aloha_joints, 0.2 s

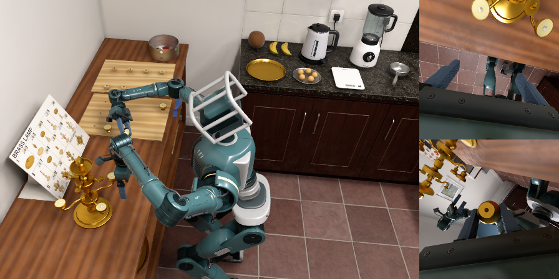R joints 91 43 -93 67 -14 92 37, 485 -148 177, -42 86 -28, -47 -47 -75, 41. L joints 147 47 -119 104 129 -97 50, 382 228 264, 0 0 -100, 0 -100 0, 110. Torso joints 243. Base. Camera 47 1168 1407, 3 -73 -68, -100 -8 4
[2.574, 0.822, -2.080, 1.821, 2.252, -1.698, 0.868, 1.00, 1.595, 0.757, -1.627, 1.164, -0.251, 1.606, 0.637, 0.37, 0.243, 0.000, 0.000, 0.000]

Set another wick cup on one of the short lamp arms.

[2.574, 0.823, -2.080, 1.821, 2.253, -1.698, 0.868, 1.00, 1.538, 0.765, -1.588, 1.273, -0.107, 1.394, 0.774, 0.28, 0.243, 0.000, 0.000, 0.000]
